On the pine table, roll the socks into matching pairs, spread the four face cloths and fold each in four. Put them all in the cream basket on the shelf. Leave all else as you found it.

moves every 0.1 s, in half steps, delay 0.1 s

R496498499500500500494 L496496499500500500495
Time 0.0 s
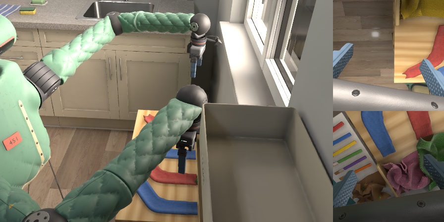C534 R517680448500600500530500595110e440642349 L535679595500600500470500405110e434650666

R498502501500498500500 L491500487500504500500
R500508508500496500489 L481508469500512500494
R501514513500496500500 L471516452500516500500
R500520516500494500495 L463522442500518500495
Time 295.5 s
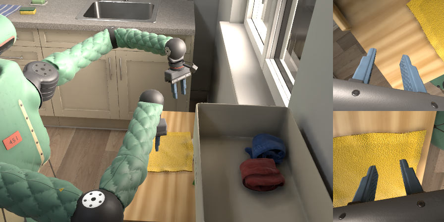C534 R488713497498600500401498483037e458656374 L517699570511599491424503436040e430670670

R552494490500508502500 L517526447507532504497e569528461
R552494490500506502500 L517524448508530502500
R551494492500506500500 L514526450508532502500
R549496491500506500500 L511528455507532504500
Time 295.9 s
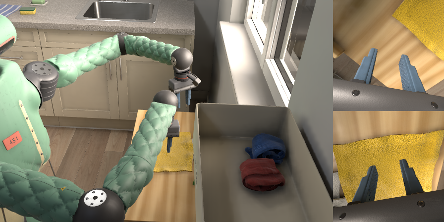C534 R499713495496600500401496488037e459657376 L521704560507600495411504455037e442675662

R547498493500506500497 L509526461507532504500
R547502493500508500497 L510528465505528505500
R547508493500508500500 L510530469503524505497
R547516493500508502500 L509532471501522506500
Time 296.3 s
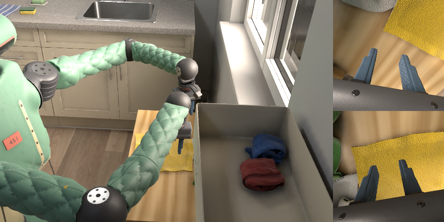C534 R510713494496600500400496493034e460657378 L524711552502600498403502475037e452680656

R547522493500506502500 L507532471501522506500
R543526494500506502500 L506532475502522507500
R541526493500508502500 L506530477502524507500
R532522495502508500500 L505524481502522507500
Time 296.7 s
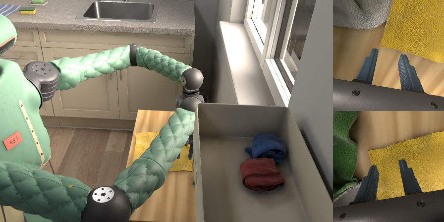C534 R521720492493600500400493499034e462661382 L526720546496600499400496494034e459686649

R524516495502506500500 L501518486502520507500
R511508497500504500500 L500508492501514504500
hold
hold
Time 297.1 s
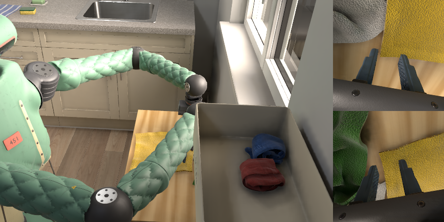C534 R524722492493600500400493502034e463663383 L526723544493600501400493504034e461687647

hold
R498496500
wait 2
R498496500 L496496499
hold
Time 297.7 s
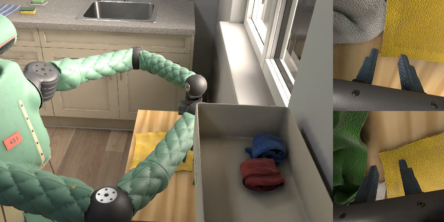C534 R524722492493600500400493502034e463663383 L526723544493600500400493504034e461687647

hold
R498498500
hold
R498504500 L499504498
R497516495 L499516498
R495528495 L499526498
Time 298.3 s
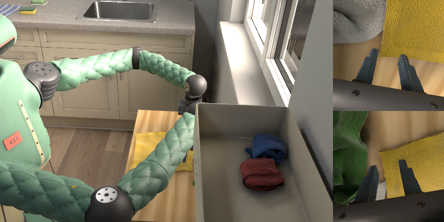C534 R525723492493600500400493502034e463663383 L526723544493600500400493504034e461687647

R496532493 L499530498
R495526497 L499526498
R497514497 L499516498
R498508500 L499508498
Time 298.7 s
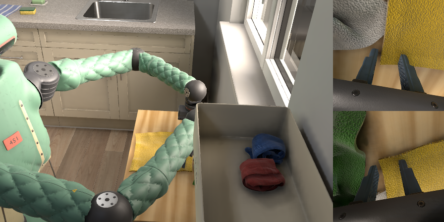C534 R524729491493600500400493502034e462666383 L527729543493600501400493504034e461689647

R498504500 L498504500
R496502499500500500488 L496502499500500500488
R492498498 L490498500
R488498499500500500477 L487498501500500500482
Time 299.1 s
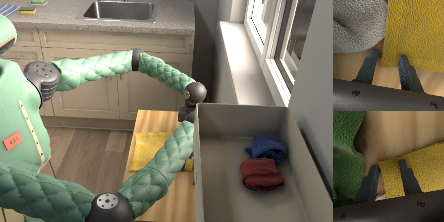C534 R524731491493600500400493502034e462667383 L526731543493600500400493504029e461690647

R485498501 L485500501
R485498501500500500494 L486500499500500500495
R486500499500500500494 L486500499500500500495
R488500499 L488502499
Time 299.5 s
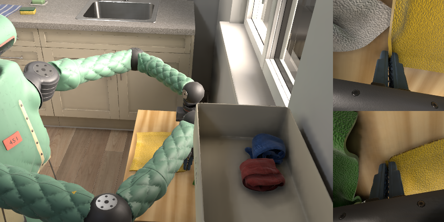C534 R522731491493600500400493502003e462667382 L524731544493600500400493504003e460689648

R490500498 L488500499
R492500498
hold
hold
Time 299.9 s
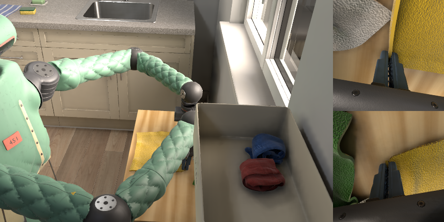C534 R520731491493600500400493502003e462667381 L523731544493600500400493504003e459689649

hold
R494488499 L492488500
R488474499500498500500 L486476499e502492500
R482464498 L480466497
R478458497500498498500 L478458497
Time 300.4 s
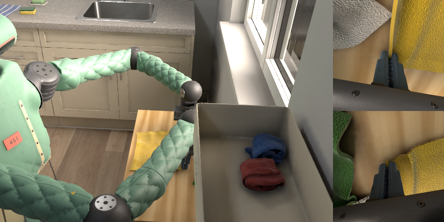C534 R519729491493600500400493502003e462666381 L522729544493600500400493504003e459688649

R474456498500496498500 L472456497500500498500
R469458499 L468456496
R461460499500496500500 L462458497
R457460498500494498500 L456460495
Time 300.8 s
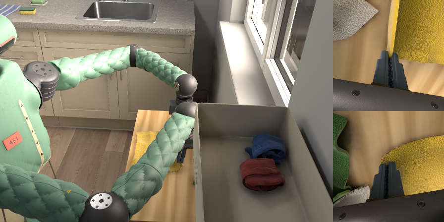C534 R514721491494600500400494499003e460662378 L516721543494600500400494504003e458685651

R451462496500494498500 L450462496
R448468495500494498500 L446468495500498498500
R443476496500492498500 L442476494
R439482497500492498500 L438482493
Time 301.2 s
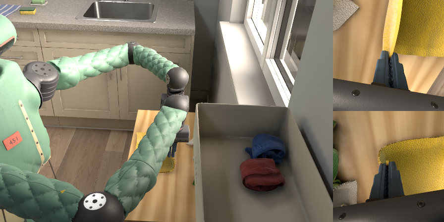C534 R505714491495600500400495496003e458657374 L507714543494600500400494503003e455683653

R439492497500492498500 L437492495500500500500
R439500497500492498500 L437500495
R443508498500492498500 L439508496
R445516497500492498500 L442516494500500500500
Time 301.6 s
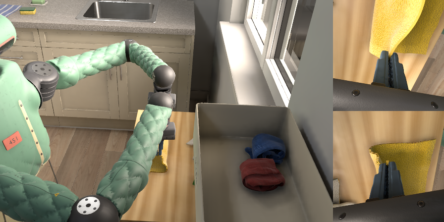C534 R492712490497600500401497490003e456656370 L494712542495600500400495503003e452681656

R450522496499494498500 L448522495500498498500
R453528497499494498500 L451526496
R459532498500494500500 L458530496
R466532498500496500500 L466532496
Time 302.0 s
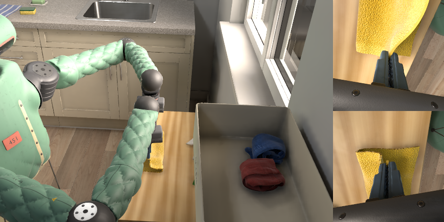C534 R482717490499600499401499485003e455658367 L483717541496600500400496502003e448681659

R470534497500496500500 L472534497
R476532498 L474532498
R482530498500498500500 L480528497
R486526499500498498500 L484524496e497500503
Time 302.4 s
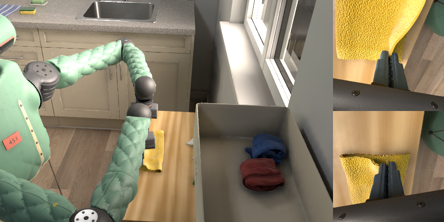C534 R476724490499600500402499482003e455662366 L477725540496600501400496502003e445682660

R492516498 L492514498
L496502499
hold
hold
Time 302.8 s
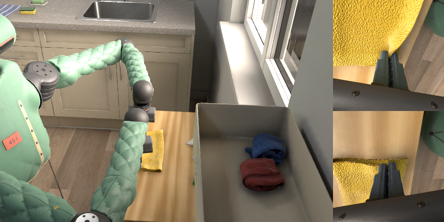C534 R475728489500600500402500481003e455665366 L475728540496600501400496502003e445682661

R493496494 L499498504
R490496491500500500513 L498496508500500498512
R490494491 L496494507
R491492496500500500529 L495492505500500500529
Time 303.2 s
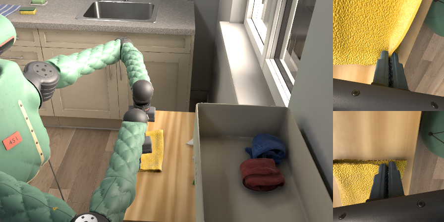C534 R474728488500600500402500481003e454665365 L475728541496600501400496502011e444681661

R492488498 L493488502
R492482500500500500506 L494482501
R494472499e500484500 L496470499
R497462495 L500458498500500500504
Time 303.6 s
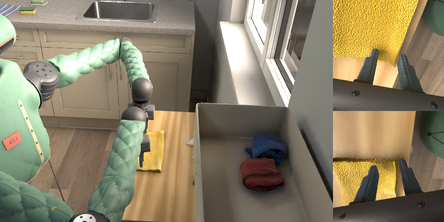C534 R472726488500600500402500481034e454663364 L474726542496600500400496502032e443680662

R500458492 L504456499
R500462492 L506464499500498500500
R502468490502498500500 L506476499500486500500
R503476488502498499503 L506490499500474500500
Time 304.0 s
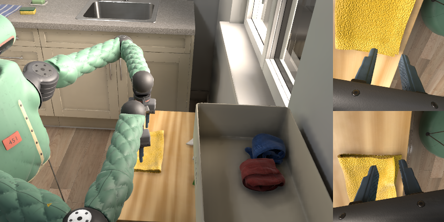C534 R473718487500600500402500481034e453658363 L476718542496600500400496501036e444679661

R504482484502498499500 L504498499500468500500
R502484482504498501500 L504498501500468500500
R503484478504498501500 L504496501500466500500
R506484477502498499504 L506496499500468500500
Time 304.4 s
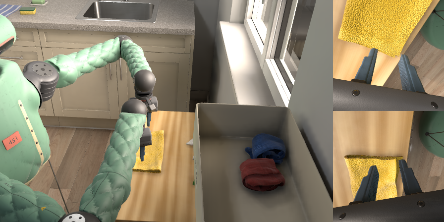C534 R474715484500600502402500480034e451657360 L477718542496600499403496478036e443679662

R506484475502498499500 L506498499498468501500
R507486473502498499500 L506498501498466501500
R507488471502498499500 L506498501500466500500
R508488469504498501500 L508496500500468500500
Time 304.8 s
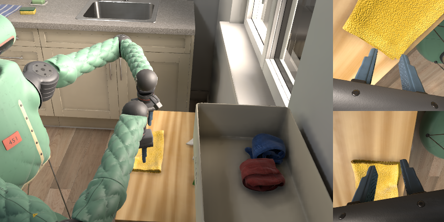C534 R475712479501600504402501478038e447657354 L479718543495600497411494455036e442678662

R508488467504498501500 L508498500500468500500
R508488467502498499503 L506498501500468500500
R508488467502498499500 L504498501500468500500
R508490467502498499500 L506496501498466501503
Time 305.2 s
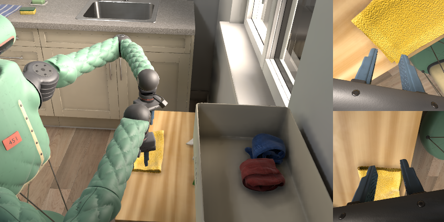C534 R478710471501600507403502477041e442658347 L481718543496600496426494433036e442678663

R508490467504498501500 L506498501498466501500
R508490467504498501500 L506498501500466500500
R508492467502498499500 L506498501500468500500
R508492469502498499500 L506498501500468500500
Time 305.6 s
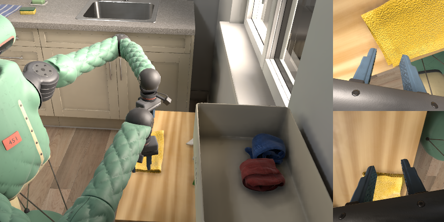C534 R480708465500600509403502475041e438659342 L482718543497600494442493419039e441678663

R507492471502498499500 L504498501500468500500
R507492473502498499500 L504498501500468502500
R506494475502498500500 L504498501498466501500
R506494477504498501503 L504498501498466500500
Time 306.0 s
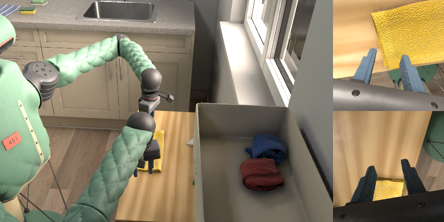C534 R482707459501599510404504474041e434659338 L484719544497600493463492407039e440678664

R505494479504498499500 L504496501500468500500
R505492481502498499500 L502496499500468500500
R504494484502498499500 L502496499500468500500
R501494488502498500500 L502498500500468500500
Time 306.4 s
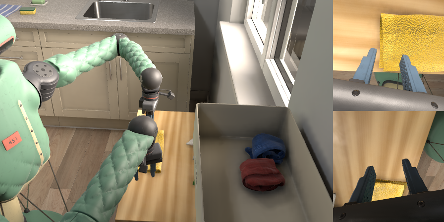C534 R483707455501599513404504472044e430661334 L485719544499600492489492401039e439677664

R499496494502498500500 L500498500500480500500
R499496498
hold
L498496500500500500500
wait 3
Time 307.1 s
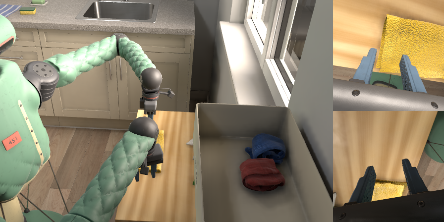C534 R484706454500599514404504472044e429661333 L485719544499600492498492400039e438677665

R496498499
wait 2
R499498498
hold
L499504498
L499518494
L500528492502500500500e514506493
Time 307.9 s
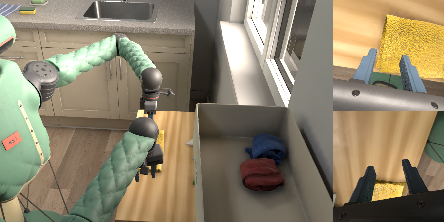C534 R483707454500599514404504472044e429661333 L485719544499600492498492400039e439677665

L499528494e515508489
Re503500503 L499524496502500499500
L497520497
L497516497
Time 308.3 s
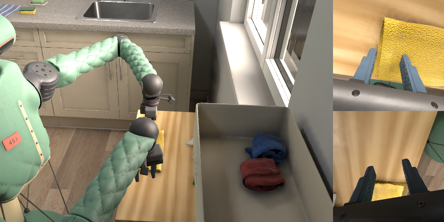C534 R484707454500599514404504472044e429661333 L486725543499600493498493400039e440678664

L498516500
L498514500
L498510500
L499506498
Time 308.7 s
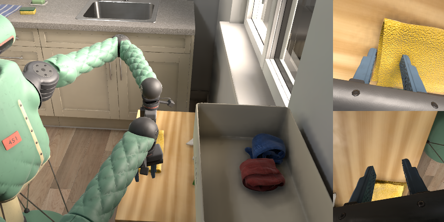C534 R483707454500599514404504472044e429660333 L486729543499600493498493400039e440679664

L498504500
L497504495500500500490
L497502489500500500490
L497502485500500500490
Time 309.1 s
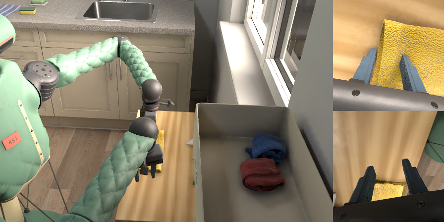C534 R483706454501599514404504472044e429660333 L486730543500600493498493400039e440679664

L497502485502500500490
L496502485502500500490
L496504485500500500490
L496504485500500500490
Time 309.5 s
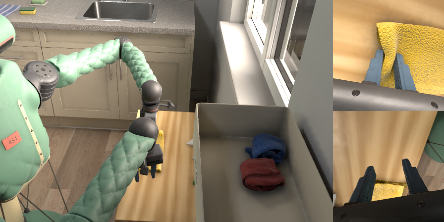C534 R484707454500599514404504472044e429660333 L486730540500600493498493400019e443681662

L497504489500500500493
L498504491500500500494
L497504495500500500495
L497504497500500500495
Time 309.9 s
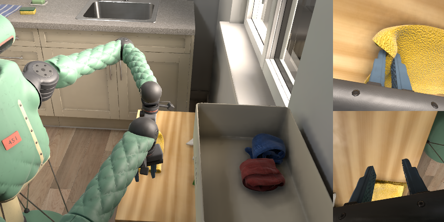C534 R483707454500599514404504472044e429660333 L485730538500600493498493400011e445682660

L497504497500500500494
hold
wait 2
L498492493
L497478489502500500500
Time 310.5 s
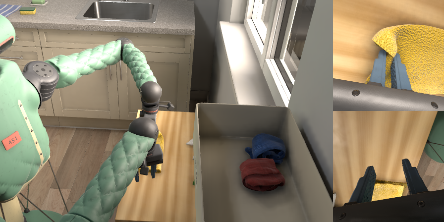C534 R483707454500599514404504472044e429660333 L485730538500600493498493400010e445682660

L496468483
L497460479
L496456474502502500500
L495458470502502500500
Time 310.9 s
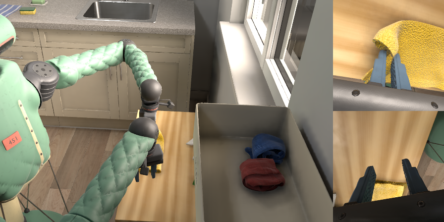C534 R484706454500599514404504472044e429660333 L485724534500600494498494400009e450683656

L496458464
L496458458502502499500
L495464453
L494468447502502500500
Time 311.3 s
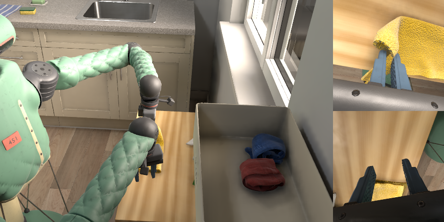C534 R483706454500599514404504472044e429660333 L485717528500600495497495400009e457684651

L495474443502502500500
L493482443
L494490441502502499500
L494496441502502499500
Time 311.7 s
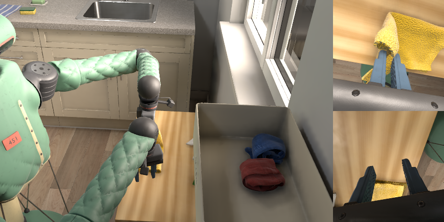C534 R484707454500599514404504472044e429660333 L484712516499600496496496400009e470687639

L495506443502502499500e548512440
L494514447502502500500e540498446
L493520451502502500500e535488457
L494522455e528498460
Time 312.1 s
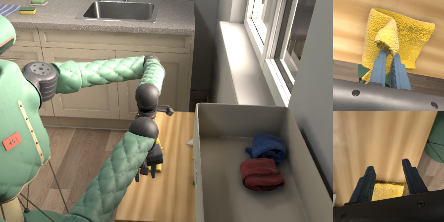C534 R484707454500599514404504472044e429660333 L483713505500600498494498400009e480689627

L495528460502502499500
L495530468
L496534474
L497530479
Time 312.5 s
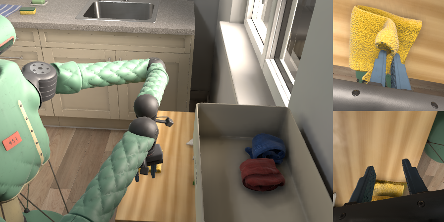C534 R484706454500599514404504472044e429660333 L483719496500600500493500400009e485690619

L496526483
L495524486
L498514493
hold
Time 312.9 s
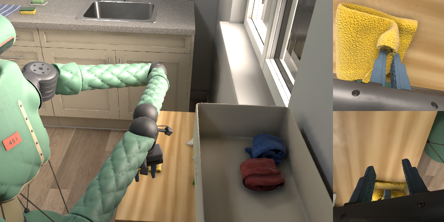C534 R483706454500599514404504472044e429660333 L483726493500600500493500400009e486694616

hold
hold
L498496493500502500513
L497494487500502500528
L496492483500500500500
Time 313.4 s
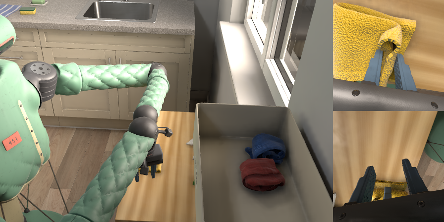C534 R483707454500599514404504472044e429660333 L483726492500600500492500400031e486694615

L496488483500500500508
L497482485
L498476489
L499468496e509484490
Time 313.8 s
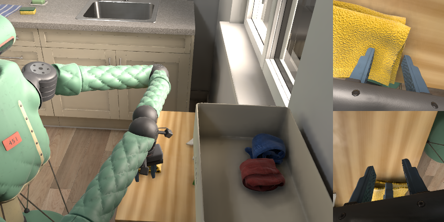C534 R484707454500599514404504472044e429660333 L482724489500600500492500400045e489694612

L500462500e507464496
L501456504e506448501
L502454507e503456505
L506458516500506500500e497472514
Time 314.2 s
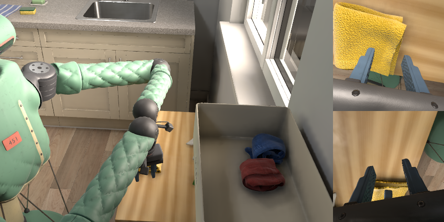C534 R484706454500599514404504472044e429660333 L483716489500600500492500400045e490686611

L510462527500514500497
L514464543500518500500
L517464556500518500500
L521466565500518500500
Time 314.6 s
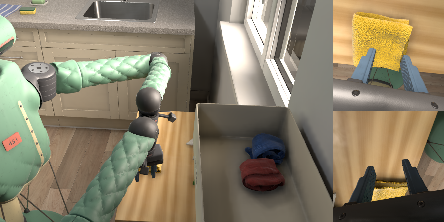C534 R484707454500599514404504472044e429660333 L486709496500600500483500402042e488681617

L522468569502518500500
L523470567502518500500
L522474563500518500497
L516478551500518498500
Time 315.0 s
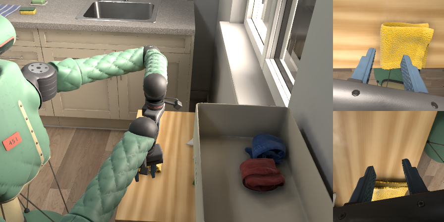C534 R483706454500599514404504472044e429660333 L491703510499600500470500405042e479677630

L511482538500516498500
L505488520502510500500
L501494506502504500500
hold
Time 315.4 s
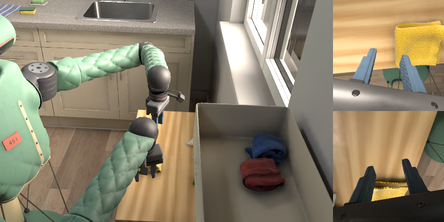C534 R483706454500599514404504472044e429661333 L493700518499600500461500408039e473676637

hold
hold
hold
R496500507500486498500 L505498505500508500500
R496504517499472496500 L514500512500516500500
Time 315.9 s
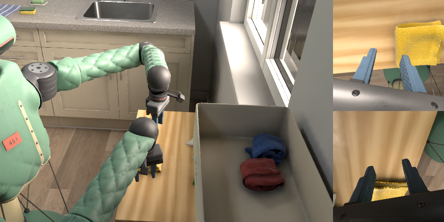C534 R483707454500599514404504471044e429660333 L493700518500600501460500408039e473676637

R496508526499466496500 L520502517500518500500
R495508528499468496503 L524502520500518500500e488496514
R495510530501468496500 L527502523500520500500e489500512
R494510534501466494500 L529500524500520500500e488502514
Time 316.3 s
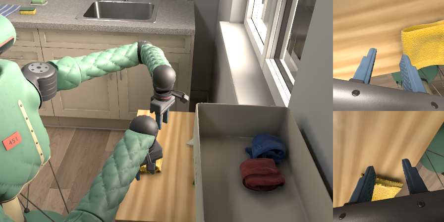C534 R483709459500599513414507449047e433662336 L498701522499600500448500414039e471676640

R495514536499466496500 L531502526500520500500
R497510536499466496500 L533500526500520498500
R495514538499468496500 L534504529500518498500
R492514539501466494500 L534504529500518500497
